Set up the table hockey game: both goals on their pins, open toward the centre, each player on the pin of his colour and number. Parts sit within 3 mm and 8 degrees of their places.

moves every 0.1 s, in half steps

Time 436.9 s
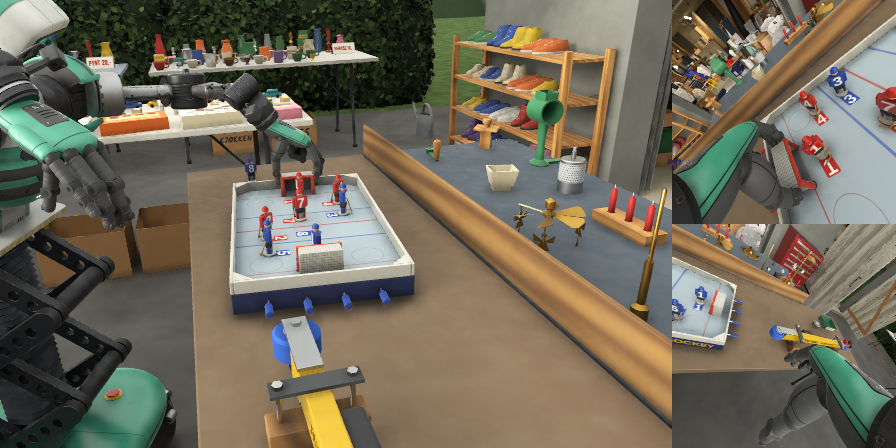C523 R418555410500600500594500466096t515488623i521606624m504606625r487607622l472604602e324546392 L472593550500600500401500483065t514493624i523413625m506413625r490457556l478458551e398554617

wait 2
Lt500484499i500508500m500509499
Lt500494500i500503500m500503500
Lt500501500i500499500m500499500
Lt500501500i500499500m500499500
Lt500501500i500498500m500498500
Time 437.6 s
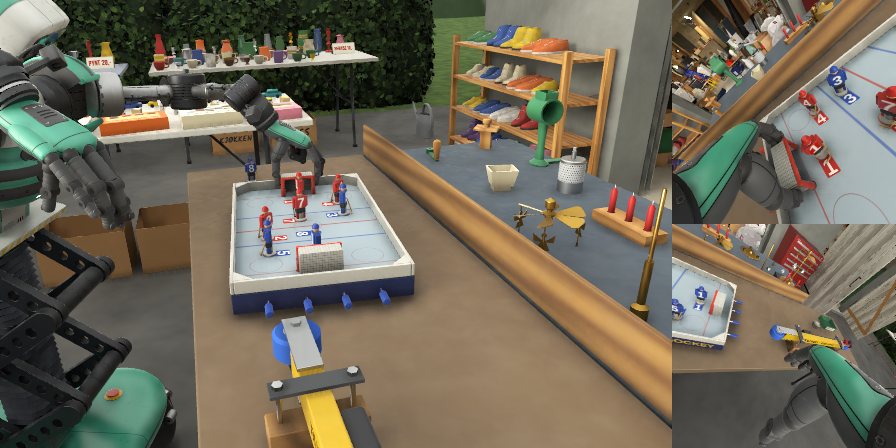C523 R418555410500600500594500466096t515488623i521606624m504606625r487607622l472604602e324546392 L472593550500600500401500483068t514495624i523412625m506411625r490457556l478458551e398554616

Lt500502500i500498500m500498500
Lt500506500i500494500m500494500r500501501l500501501
Lt500509500i500492500m500492500r500501502
Lt501507500r500500505l500501504
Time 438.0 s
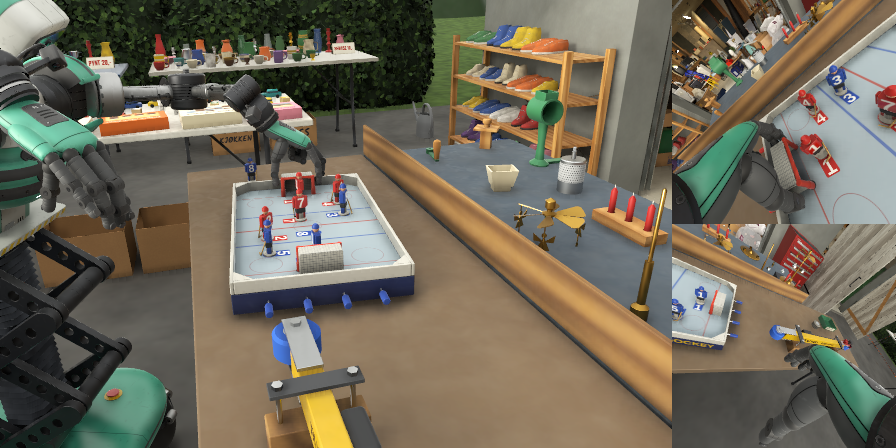C523 R418555410500600500594500466096t515488623i521606624m504606625r487607622l472604602e324546392 L472593550500600500401500483083t514502624i523404625m506404625r490458557l478459551e398554616

Lr500501504l501501504
L500496502r500501507l501501506
L500486500
L498472500t500496500i500503500m500503500r500501505l500501504
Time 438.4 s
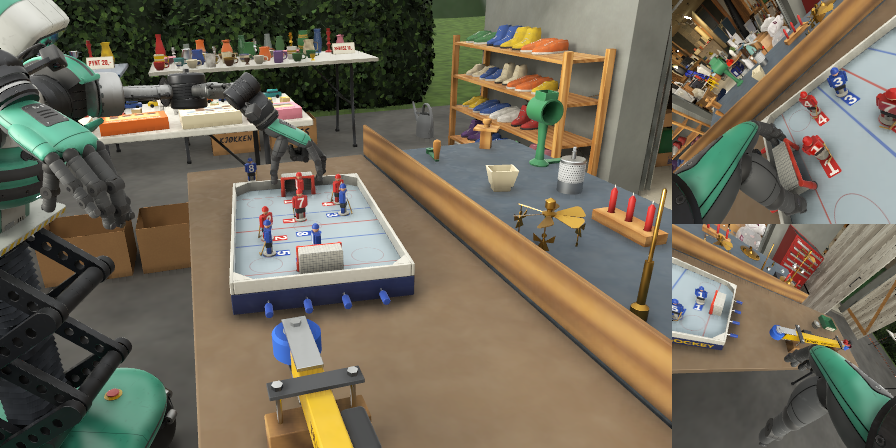C523 R418555410500600500594500466096t515488623i521606624m504606625r487607622l472604602e324546392 L472591550500600500401500483086t515504624i523403625m506403625r490459564l479460558e398554617

L497454504500506500500t500491500i500509500m500509500
L492440511500514500500t500487500i500513500m500512500e492474515
L482440526500528500500t500488500i500512500m500512500e475474537
L471452544500540500500t500488500i500512500m500512500
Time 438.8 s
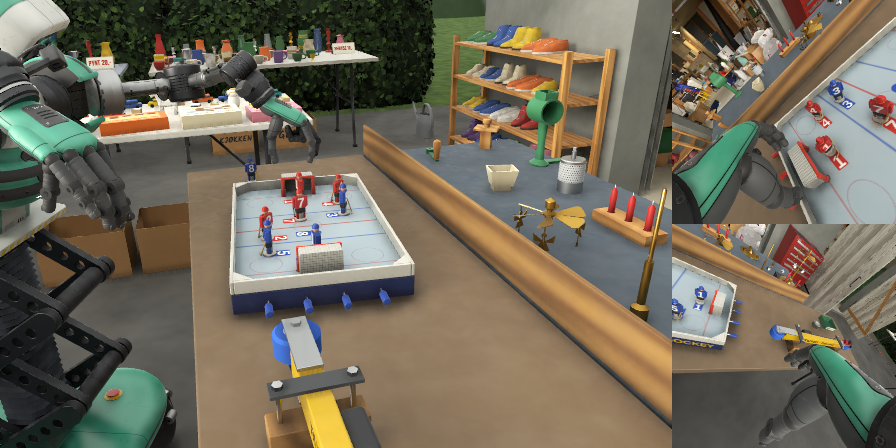C523 R418555410500600500594500466096t515488623i521606624m504606625r487607622l472604602e324546392 L469580554500600500400500498059t515490624i523417625m506416625r490460566l478461559e396549620

L461472559500546500500t500489500i500512500m500512500
L456490568500546500500t500490500i500512500m500512500
L454502570498546500500t500491500i500505500m500507500
L454508568498548502500t500496500i500505500m500505500
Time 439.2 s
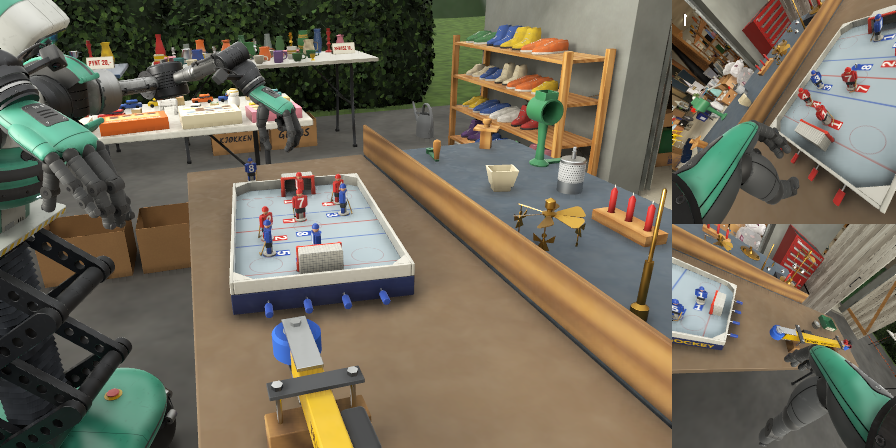C523 R418555410500600500594500466096t515488623i521606624m504606625r487607622l472604602e324546392 L460578568501600500405501532034t515478624i523429625m506429625r490460566l478461559e381549635

L456510568500548502500t500497500m500503500
L456510570500548500500t500501500i501500500m500501500
L454512570500548500500t500494499i500502499m500503499r500500499l501500499
L456514570500548502500t500498500i500501500m500501500l501500500
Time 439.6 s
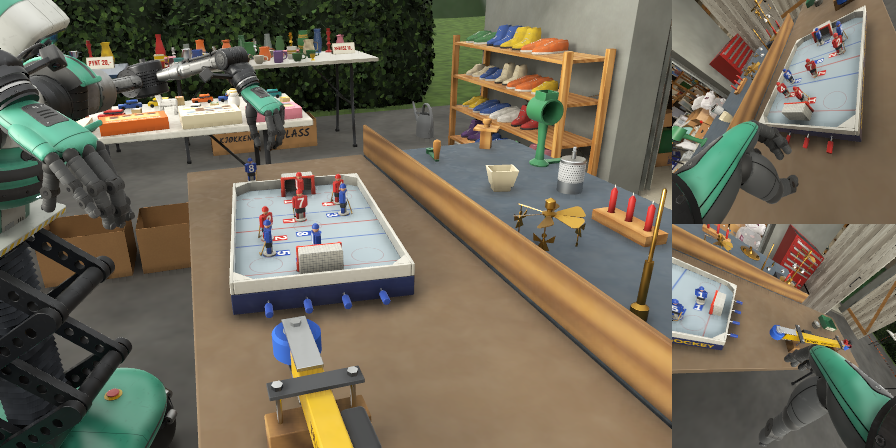C523 R418555410500600500594500466096t515488623i521606624m504606625r487607622l472604602e324546392 L450580583501600500423501564028t515475624i524431625m506432625r490460566l479461559e365549644

L458514569500546502500t500496500i500502500m500502500
L458514565500544500500t501490498i499505499m500505499r500499498l500499498
L464514555500540500500t500501500i500499500m500499500r500500501l500500501
L469512548502534500500t499503500i500498500r500500501l500500501
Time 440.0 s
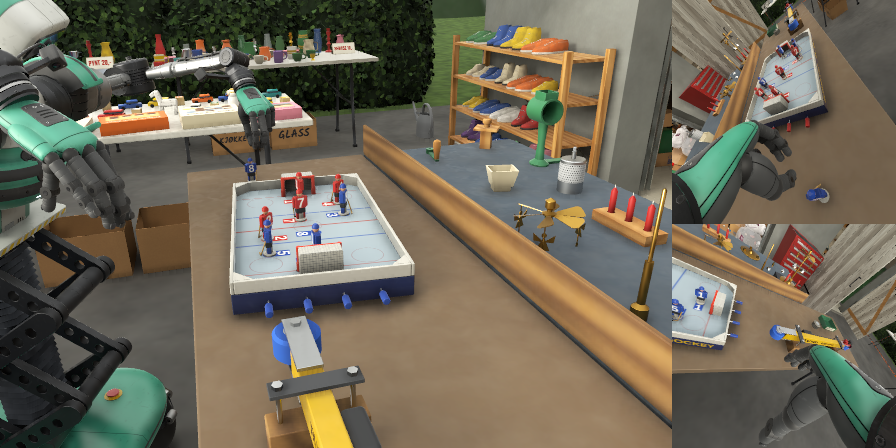C523 R418555410500600500594500466096t515488623i521606624m504606625r487607622l472604602e324546392 L442583596501600499446501584022t516471624i523433625m506434625r490460565l479461559e354548647

L474512541502526502500m500497501
L479512533500518502500
L484514524500510500500
L490516515502504500500
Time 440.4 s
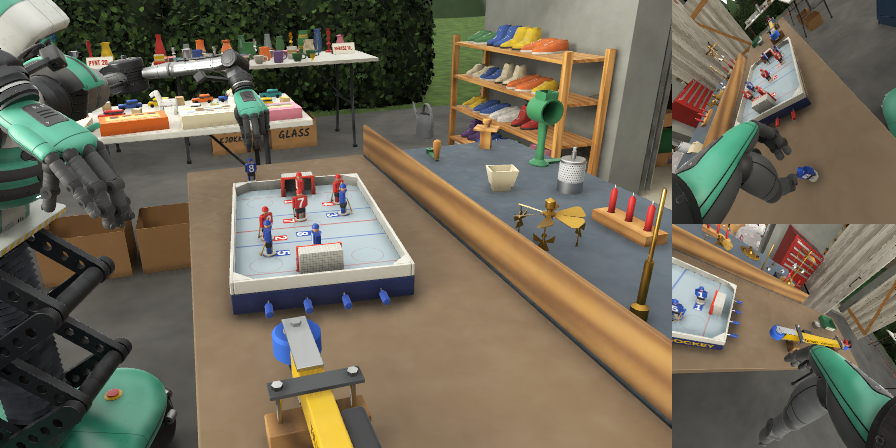C523 R418555410500600500594500466096t515488623i521606624m504606625r487607622l472604602e324546392 L437586602500600500456501590028t515475624i523431625m506432625r490460566l479461560e350547648

L495512505
L500508502
L500504500
hold
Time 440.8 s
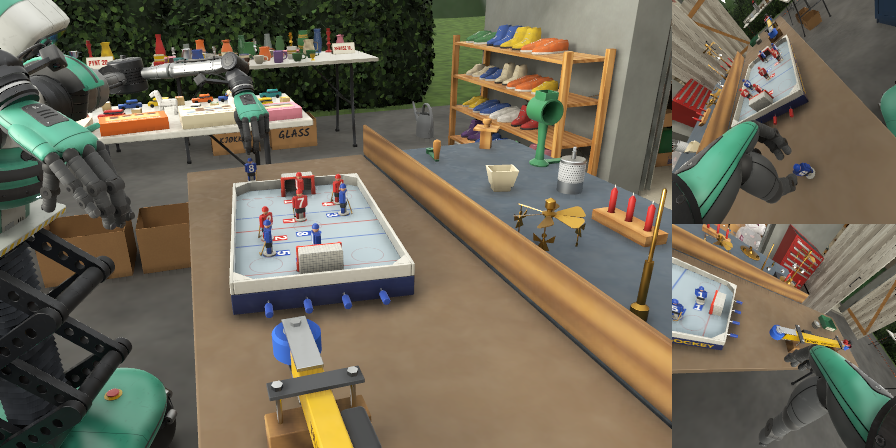C523 R418555410500600500594500466096t515488623i521606624m504606625r487607622l472604602e324546392 L437588603500600500457500590028t515475624i523431625m506432625r490460566l479461560e349547648

hold
hold
L500506498
L501514496
L499524496
